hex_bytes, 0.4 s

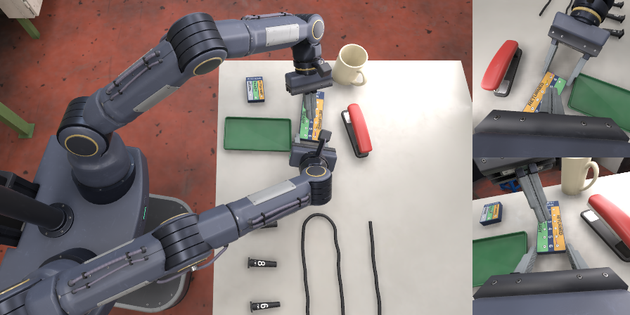R 201 867 376, 12 63 76, 99 0 -16, 60. L 200 829 437, 17 78 -61, -97 0 -26, 0. Camera 885, 0 94 35, 100 0 0

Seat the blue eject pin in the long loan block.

8008008008008008008BF7EB821807800800800FFF
